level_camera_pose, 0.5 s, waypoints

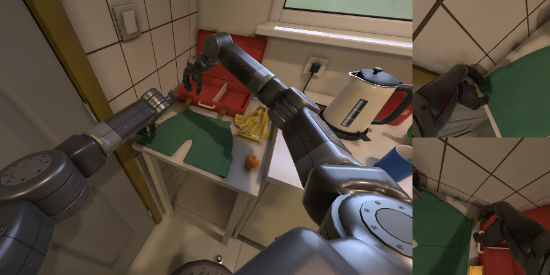R -45 375 637, 0 100 0, -74 0 68, 32, tips 15 24 124, 24 70 125, 6 70 126, -10 40 66, -21 39 60. L -224 486 481, 0 100 0, 85 0 -53, 32, tips 15 -24 124, 24 -70 126, 6 -71 125, -10 -40 67, -21 -39 60. Base. Head -30 44. Camera 1377, 2 72 69, 100 -2 0
R489594409500600500426500568032t500500500i500500500m500500500r500500500l500500500 L444621370500600500585500447032t500500500i500500500m500500500r500500500l500500500 B500500500 E500500

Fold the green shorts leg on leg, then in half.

R487596411500600500426500567032m500499500 L443622370500600500585500447032i500501500m500500499r500500499l500500499
